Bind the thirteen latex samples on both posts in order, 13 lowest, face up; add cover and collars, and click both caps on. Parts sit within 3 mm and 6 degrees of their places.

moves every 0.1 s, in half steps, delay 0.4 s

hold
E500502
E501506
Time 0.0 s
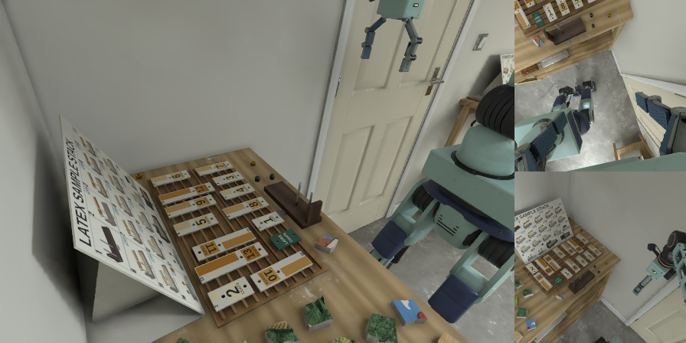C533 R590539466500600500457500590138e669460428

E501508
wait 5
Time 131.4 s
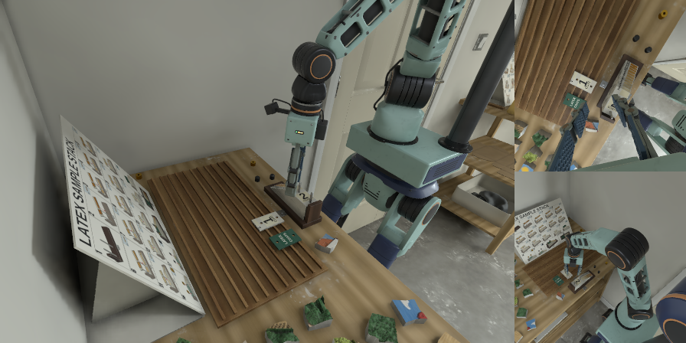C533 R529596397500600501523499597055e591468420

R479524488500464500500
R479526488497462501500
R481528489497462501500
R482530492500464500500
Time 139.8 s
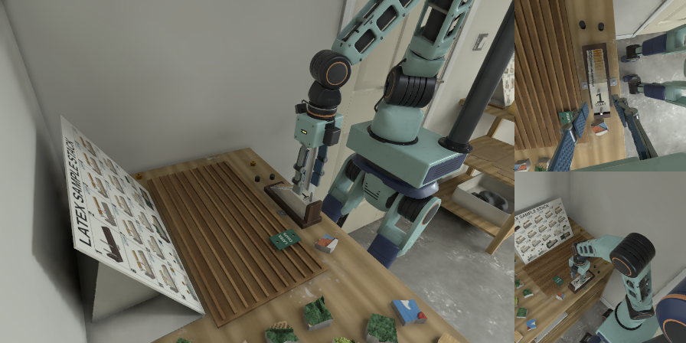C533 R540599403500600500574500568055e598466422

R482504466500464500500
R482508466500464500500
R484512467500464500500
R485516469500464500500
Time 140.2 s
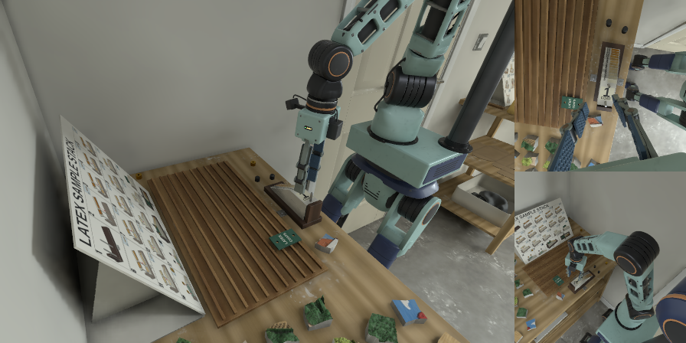C533 R538594399500600500554500584055e597465423

R486520472499462502500
R486522472499462502500
R486522472500464500500e483518475
R486522472498464499500e483518475
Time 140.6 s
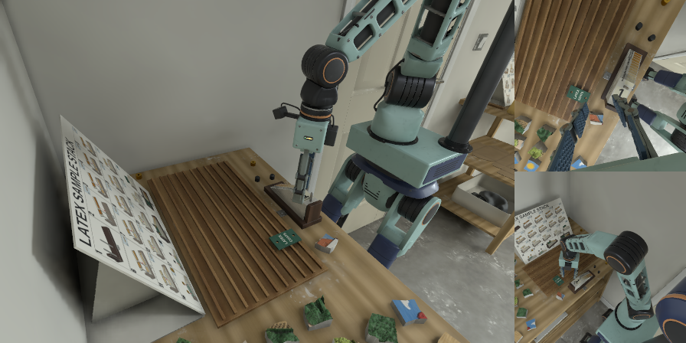C533 R534596391500600501530499595055e593468418

R488524473498464499500e480516480
R487526475499464502500
R487526475499462502500
R490530478500462500500
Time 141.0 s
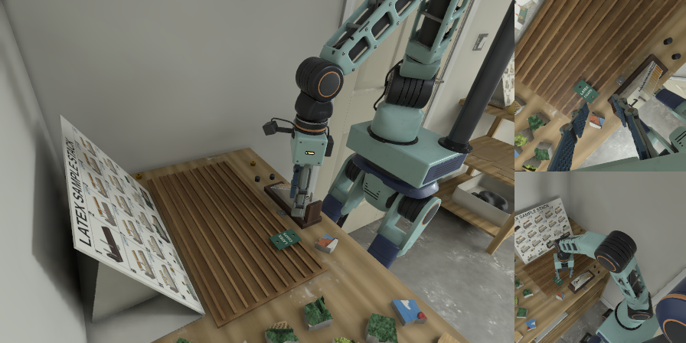C533 R531601384500600501498499600055e589472412

R490530483500464500500
R494530489497468501500
R497526492497474501500
R499514497500484500500
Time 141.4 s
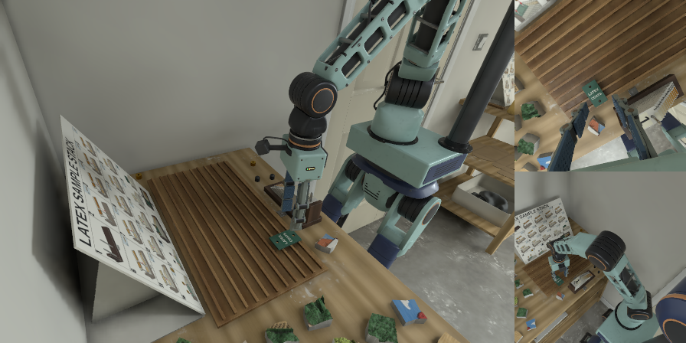C533 R528606379500600501474499597055e585476408

hold
hold
hold
R502514501
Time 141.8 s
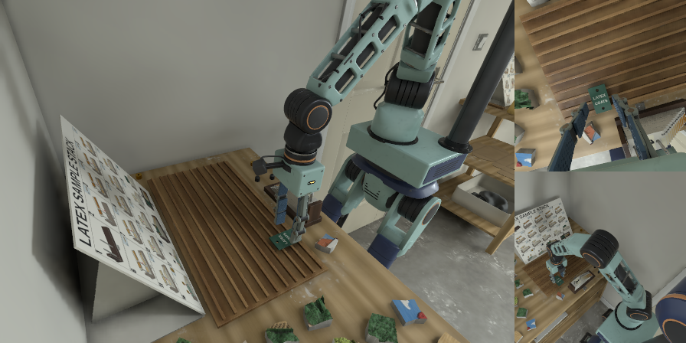C533 R527613375500600500448500585055e580479406

R504524502
R501526503
R500518500
R500512500
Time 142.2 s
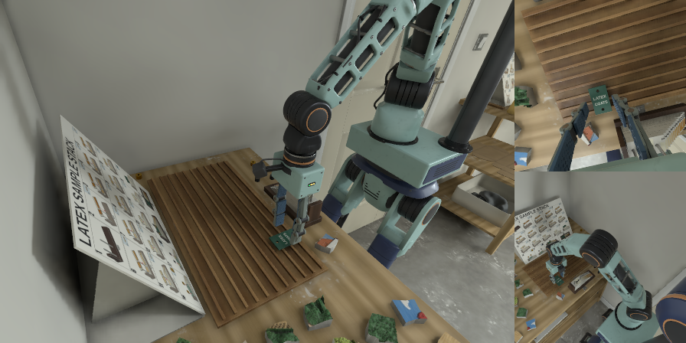C533 R527613375500600500446500584055e579480405

hold
hold
R500500500500500500477
hold
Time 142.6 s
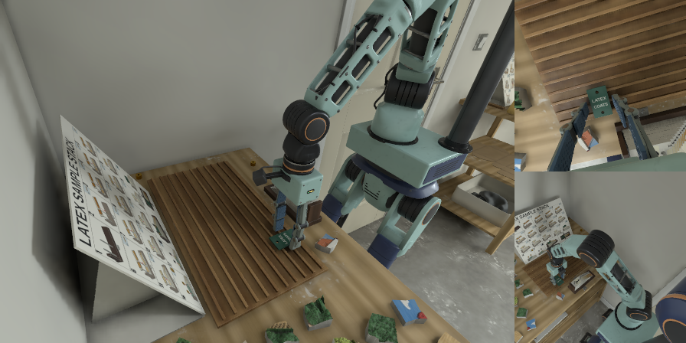C533 R527618375500600500446500584055e578482404

hold
hold
hold
hold
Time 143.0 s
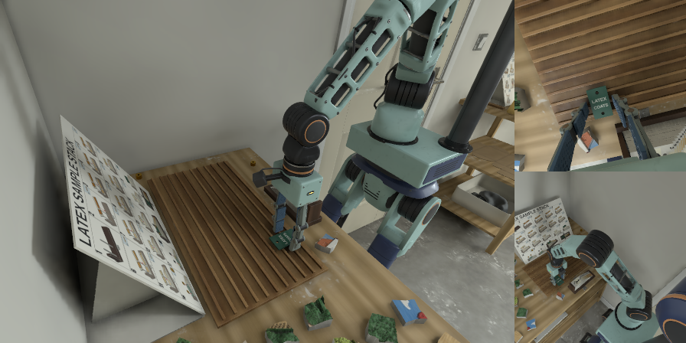C533 R527619375500600500446500584055e577482403

hold
hold
R499484502500504500500
R501468503500512500500
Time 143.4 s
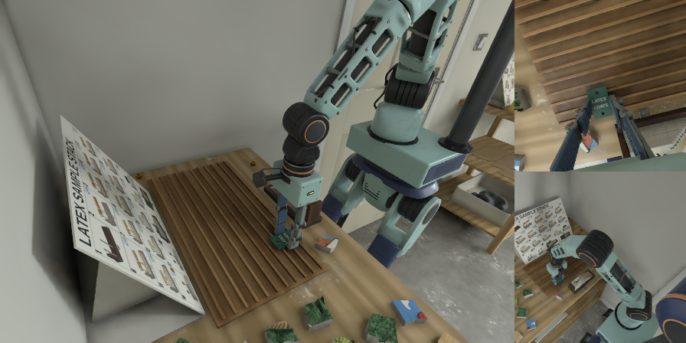C533 R527619375500600500446500584041e577482403

R504462506500522500500
R505466509500532500500
R505468513500538500500
R506470516500538500500
R507472519500538500500
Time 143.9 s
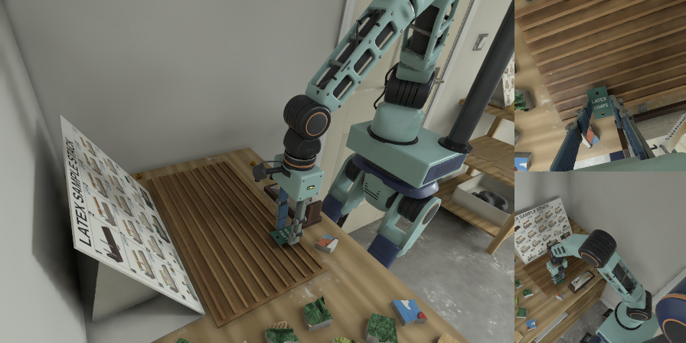C533 R527615376500600500450500586041e579480405

R508472517501536498500
R509474519501536498500
R508474521500538500500
R510474522500538500500e526486511
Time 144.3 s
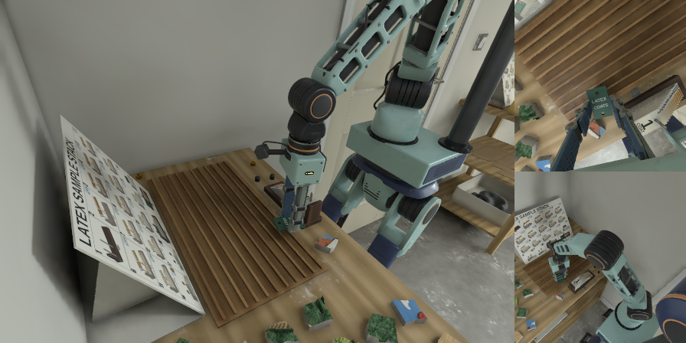C533 R528607379500600500477500597041e584476408

R510476522501536498500
R509478524503536499500
R508480526502536501500
R512480527500538500500
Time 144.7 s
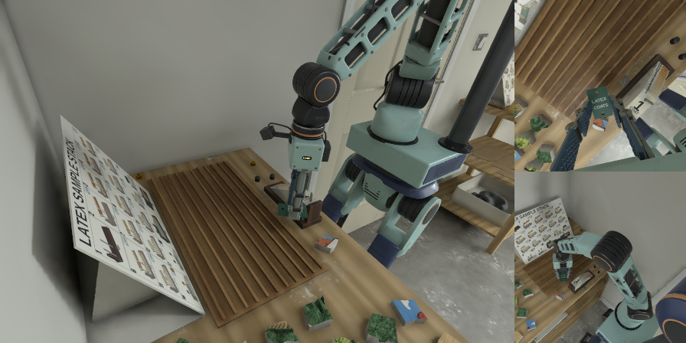C533 R530601383500600499505501600041e588473411

R512484527500538500500
R511488529501538498500
R513490530501536498500
R512492532500536500500
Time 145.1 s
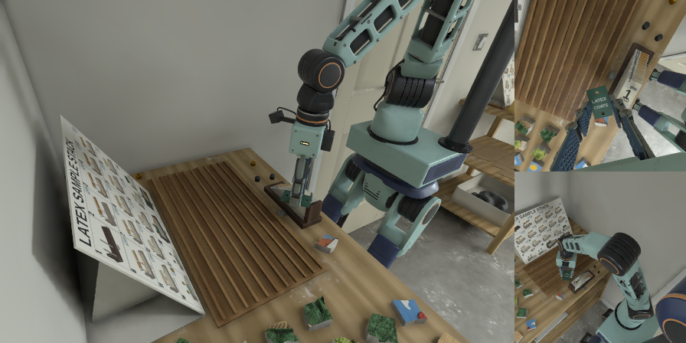C533 R532597389500600500533500594041e593470414

R514494533500538500500
R512494532503538499500
R513496530503536499500
R512498527500532500500
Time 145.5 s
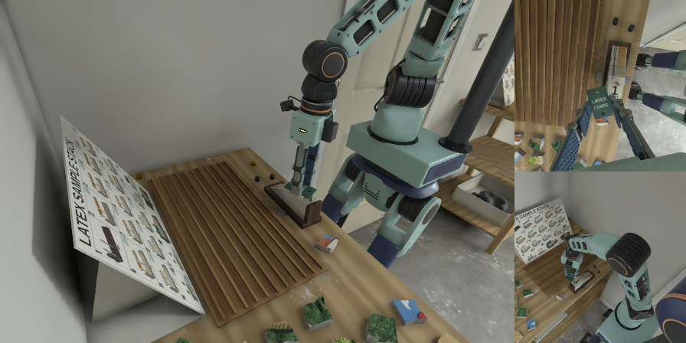C533 R535594395500600500558500582041e596467419

R509498524500528500500
R506498516501518498500
hold
hold
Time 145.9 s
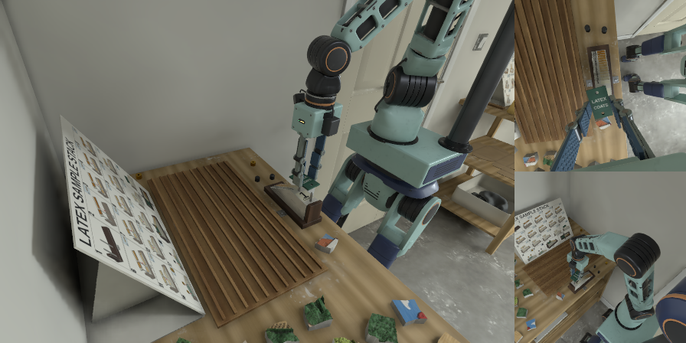C533 R538593402500600500578499562041e599465423

hold
hold
R505514494
R508526488499500502500
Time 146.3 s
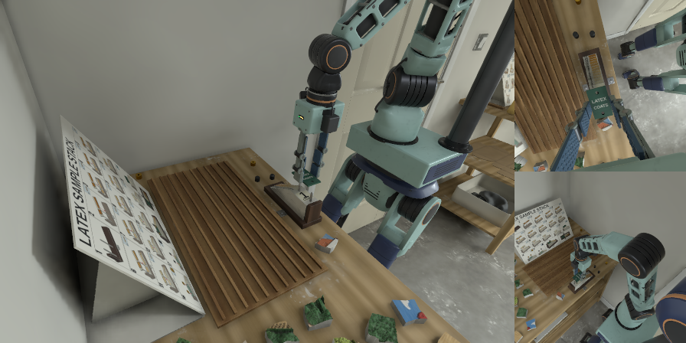C533 R539593404501600500585499553041e600464426

R505528489
R502522496
R502520501
R500520500
R500524500
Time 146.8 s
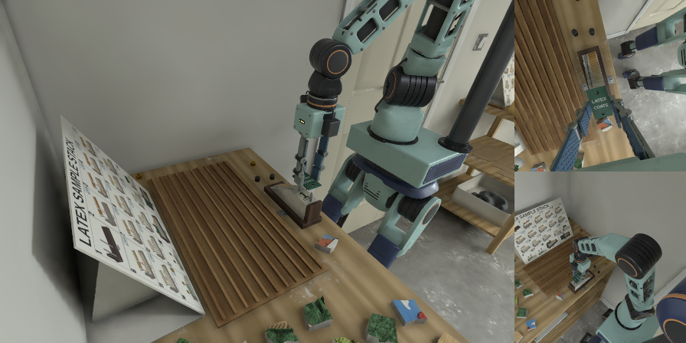C533 R539594404501600500584499554041e600465423

R500530500
R500524500e493512477
R500514500e498510484
R500506500e498504495
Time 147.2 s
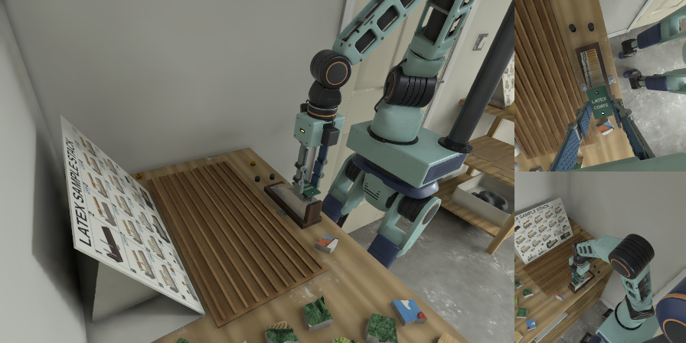C533 R540600403500600500584500554041e598467420

hold
R500500500
hold
R500500500500500500514
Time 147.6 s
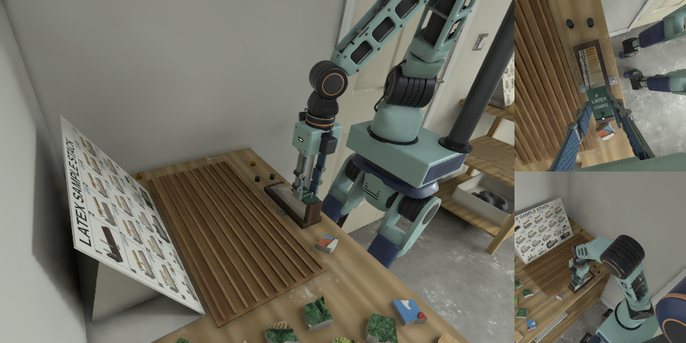C533 R540605403500600500584500554041e596469415

R500500500
hold
hold
hold
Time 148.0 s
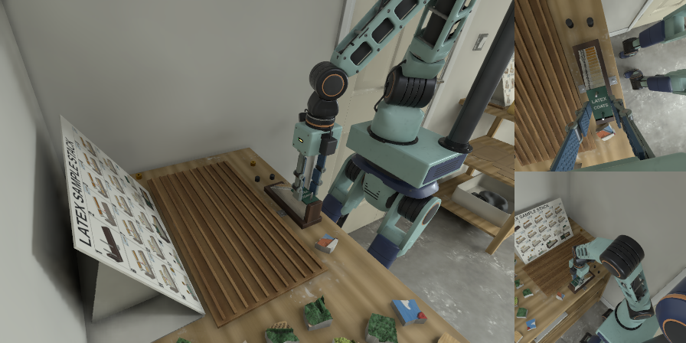C533 R540605403500600500584500554041e596469415

hold
R500478500
R498454505500500500479
R486448527
R470456552
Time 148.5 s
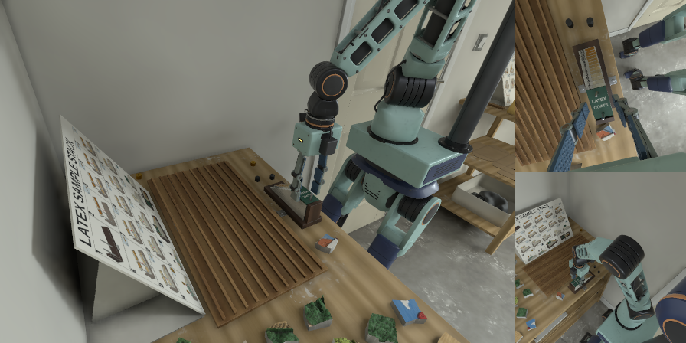C533 R540605403500600500584500554055e596469415

R452476577
R448498591
R445514594
R445520594
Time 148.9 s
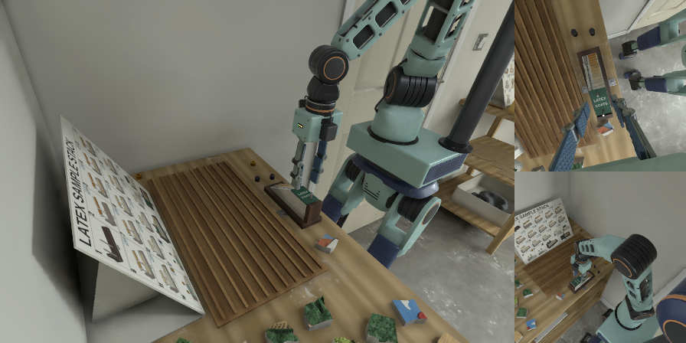C533 R539598405500600500584500554049e599466421

R444526595502498501500
R444528595
R446528592
R448528593
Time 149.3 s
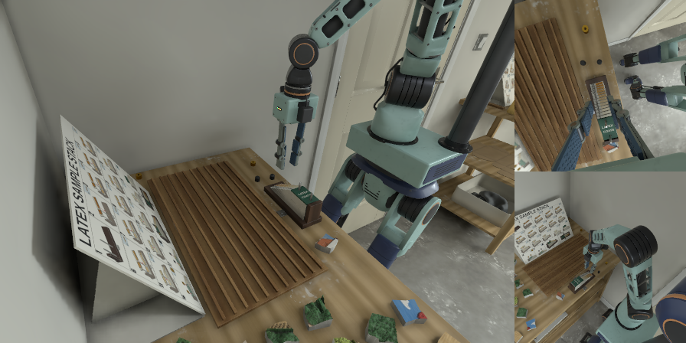C533 R526596425501600499584500554034e591466426

R450528587
R454528578e435532513
R462532564
R475536546
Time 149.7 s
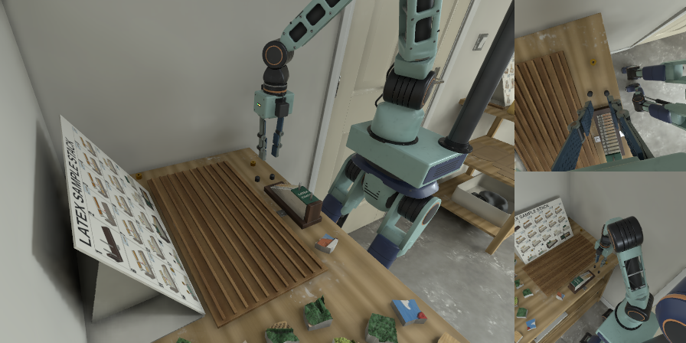C533 R514602446501600499584499554034e575471425

R486534527
R493528510501500503500
R497514501
R500506500
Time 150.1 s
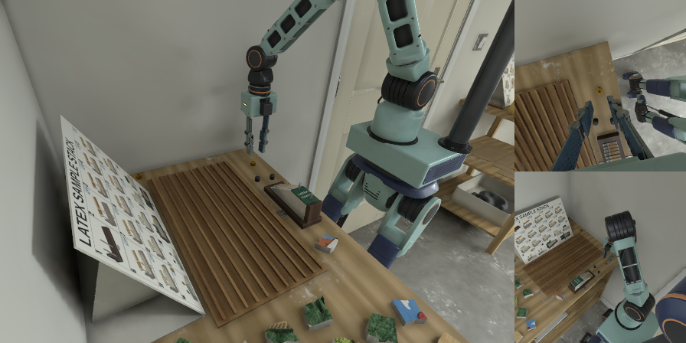C533 R505609461501600499584499554034e560478429

hold
hold
R503512499
R504524500
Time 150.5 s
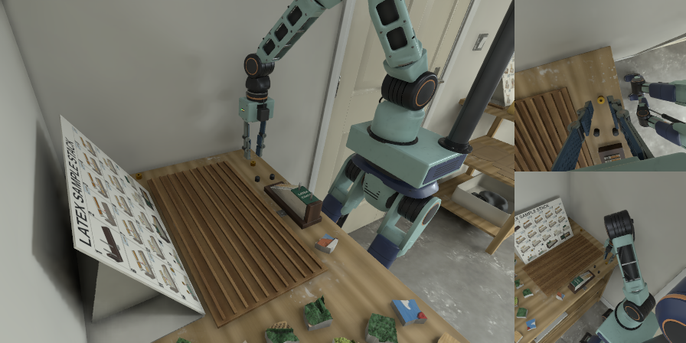C533 R504614463500600500584500554034e554481430

R504528500
R502526501
R500520500
R501512498
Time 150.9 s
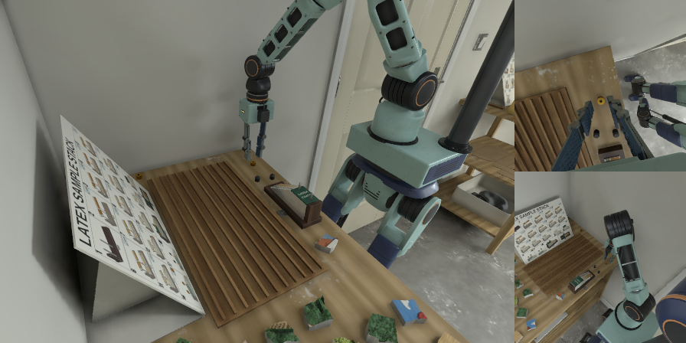C533 R504616463500600500584500554034e554482430

R500504500
hold
hold
R500500500500500500475
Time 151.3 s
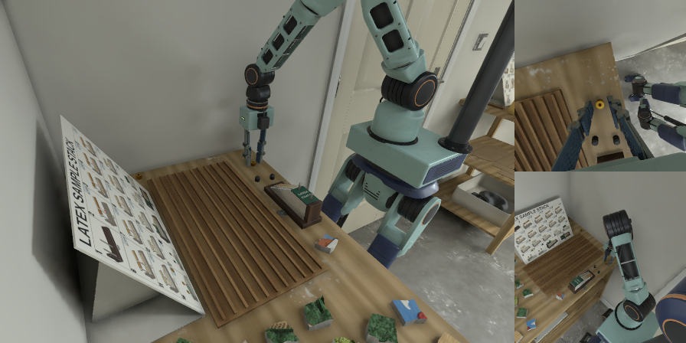C533 R504621463500600500584500554034e551484431

hold
hold
hold
hold
hold
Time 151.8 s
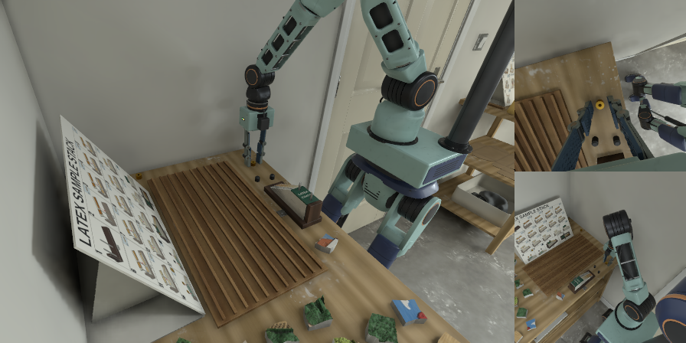C533 R504621463500600500584500554033e550484431

hold
hold
R500480500
R501458498
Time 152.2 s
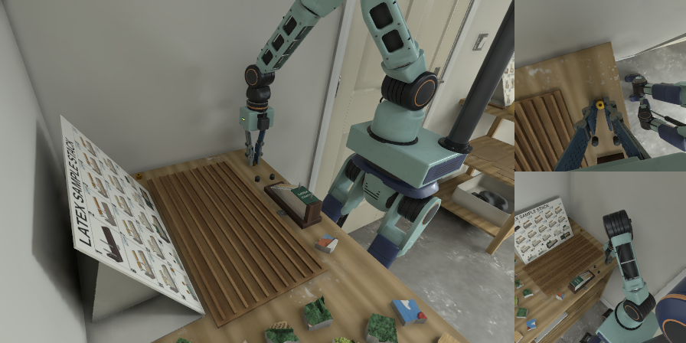C533 R504621463500600500584500554016e550484431

R508436488
R517430472
R530442448
R540458426
R547470416
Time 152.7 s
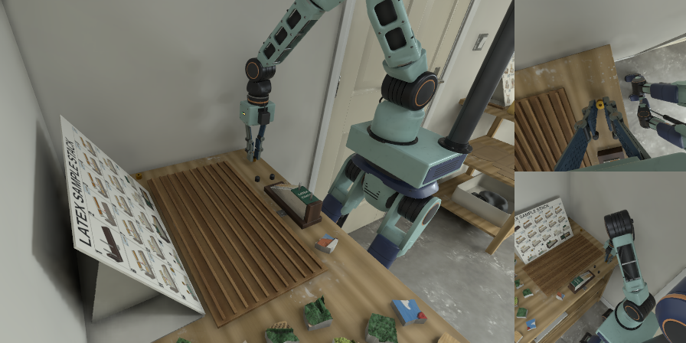C533 R505615463500600500584500554016e553482431

R550474413501500498500e571476475
R549476415
R550476413
R550476413
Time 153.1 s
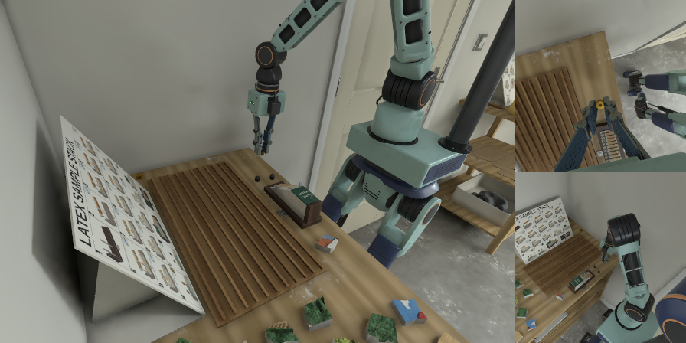C533 R512604451499600500584501554016e568473428

R550476413
R549478415
R548482416
R547484420
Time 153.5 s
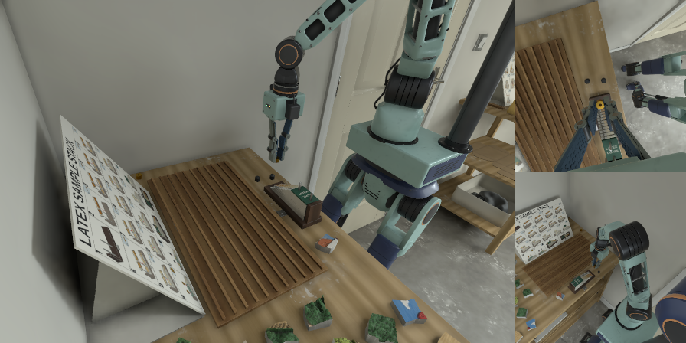C533 R523598432499600501584500554016e584468424

R542486427
R534490439e526500492
R528492451e522502490
R521494463e513500495
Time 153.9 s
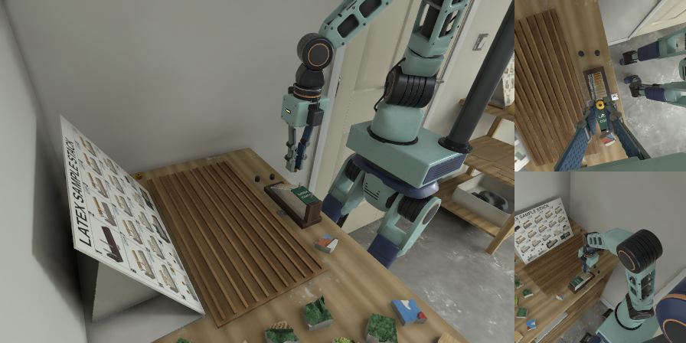C533 R533594414499600501584500554016e596465426

R513496475e507500499
R506498487e503500499
R502498495
hold
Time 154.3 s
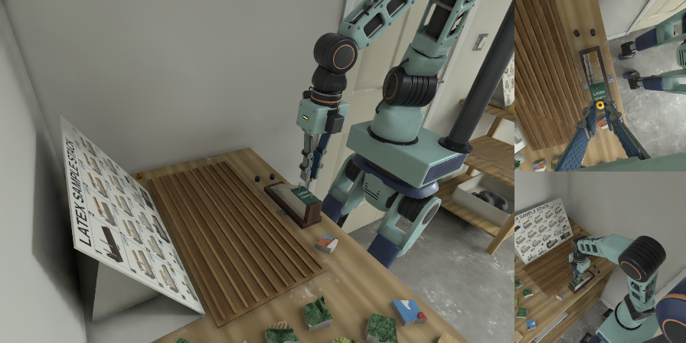C533 R540592403500600501584500554016e602464425

R500500500
hold
hold
R503516497
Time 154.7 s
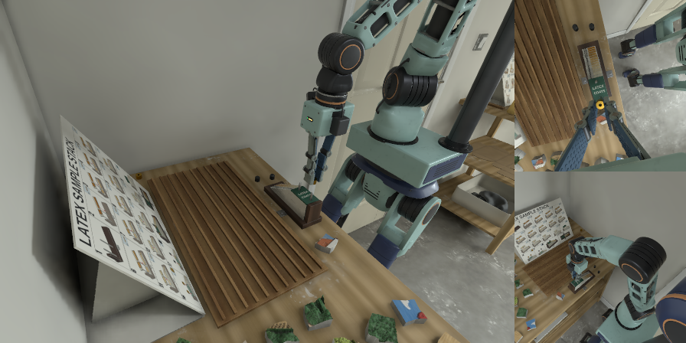C533 R542591399500600501584500554016e604464425

R505532494
R503532493
R502522496
R502518501
R502520501
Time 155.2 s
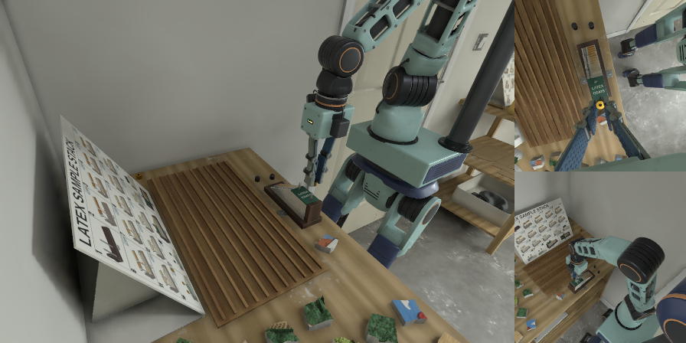C533 R542592399500600501584500555016e603464424

R500524500
R500526500
R500520500
R500512500
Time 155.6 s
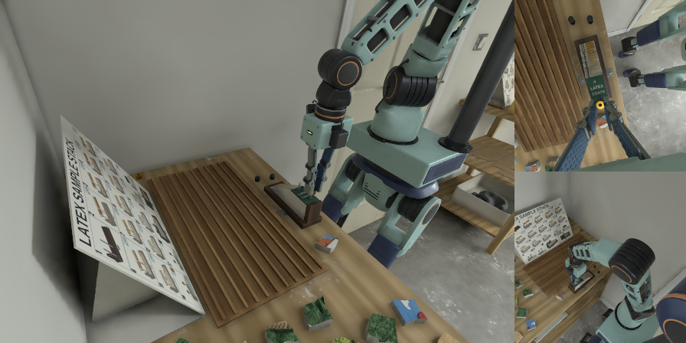C533 R543598398500600501584500554016e602467419

R500504500
R500502500
hold
hold
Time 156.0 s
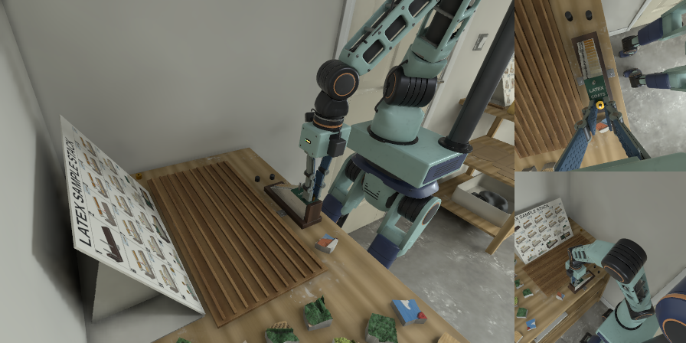C533 R543603398500600501584500554016e600469415

R500500500
R500500500500500500518
hold
hold
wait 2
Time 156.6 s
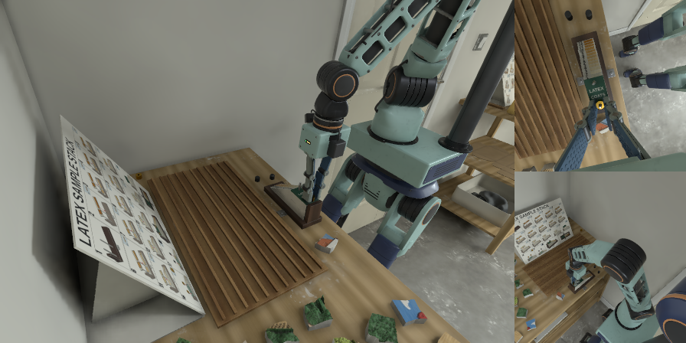C533 R543604398500600501584500554016e600469415

hold
R500478500
R495458502
R467456509503498503500
R435466517506496505500
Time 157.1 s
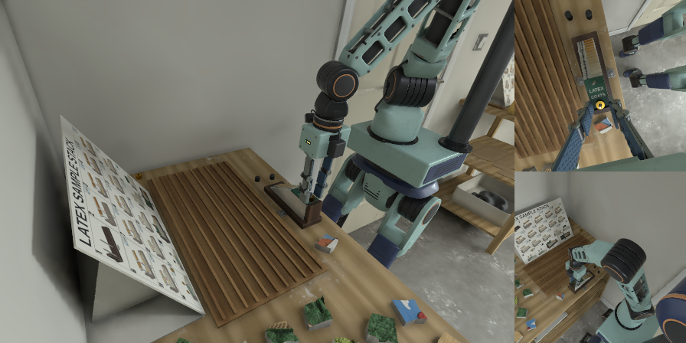C533 R543604398500600501584500554034e600469415

R412484524508494506500
R402500528510494507500
R397510529510494507500
R398512527507494508500
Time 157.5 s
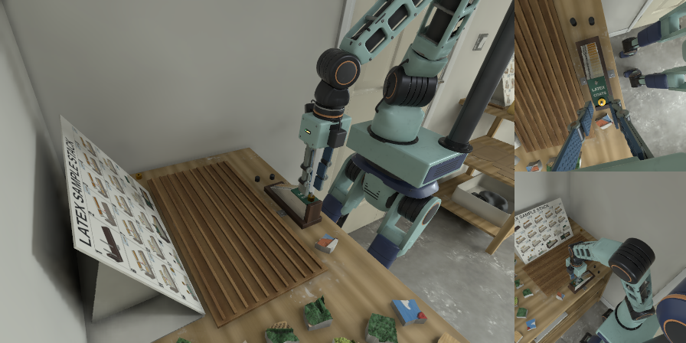C533 R540597399499600501584501555034e601467419

R399512529507494508500
R399512529507492508500
R398512527508492510500
R398512527508494510500
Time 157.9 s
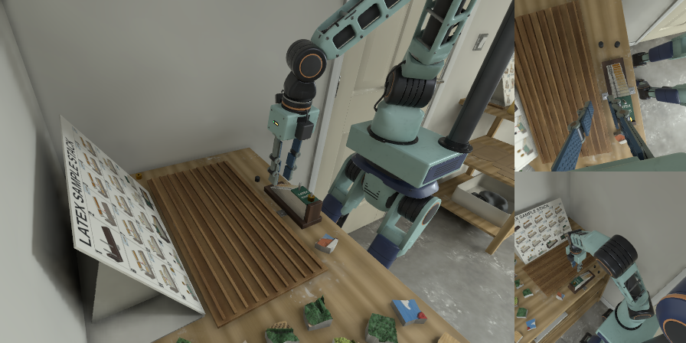C533 R520596404494600508581500558034e592472411

R401512526507494510500
R400512528507494510500
R400510528507494510500
R397512529509492509500
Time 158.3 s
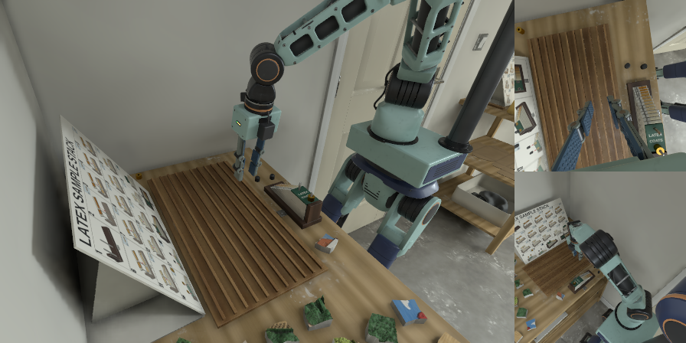C533 R497598410489599513578500563034e578481405

R397512529509492509500e440556497
R398512527507494510500e442558502
R398510527507494510500
R396510528507492510500
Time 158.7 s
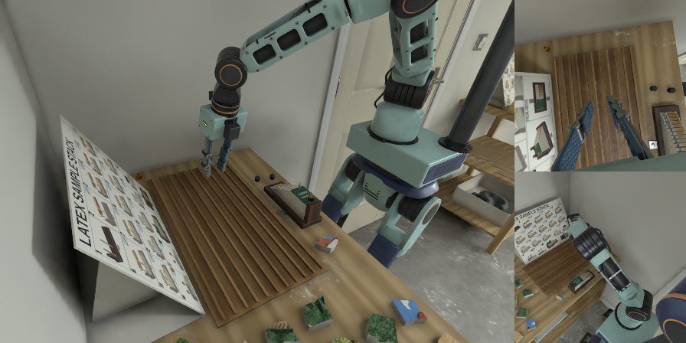C533 R476601416483597518575501566034e564491403

R396512526507492510500
R401512526508494510500
R406512524508494510500
R411514522507492510500
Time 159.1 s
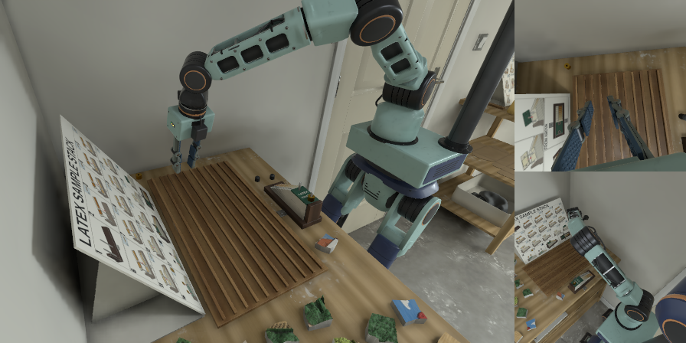C533 R453604422478595523572500569034e550504403

R431520517503494508500
R449528510503496508500
R470528504504496506500
R487526501
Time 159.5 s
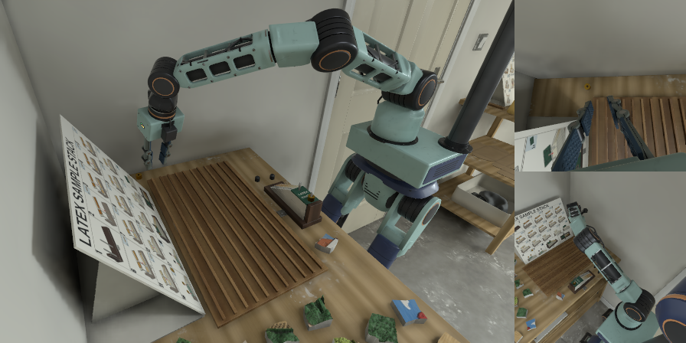C533 R434606427472592527569499572034e536519410

R496514500
hold
hold
hold
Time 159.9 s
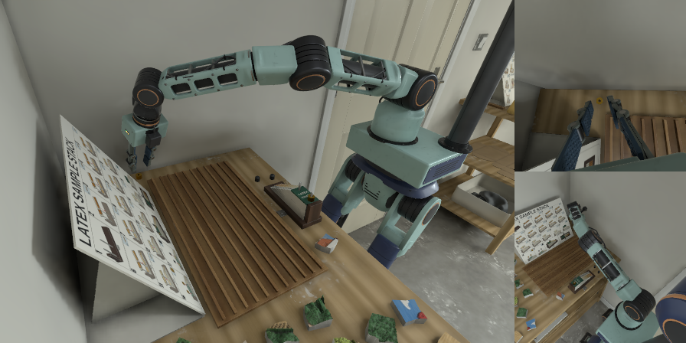C533 R420612430467590530566499575034e529531416

hold
R493512506
R487524510
R490532508
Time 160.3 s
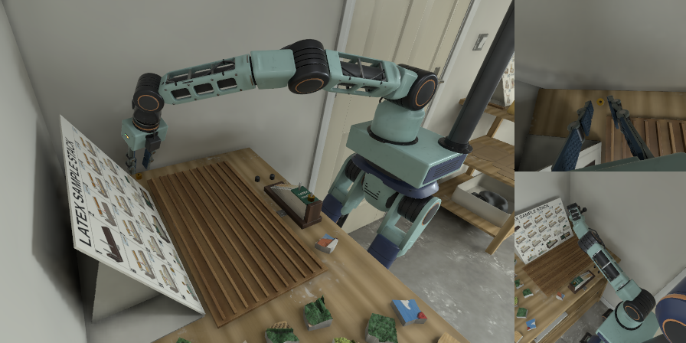C533 R420614431467589530566500575034e529532416

R497528501
R501518498
R500512500
hold
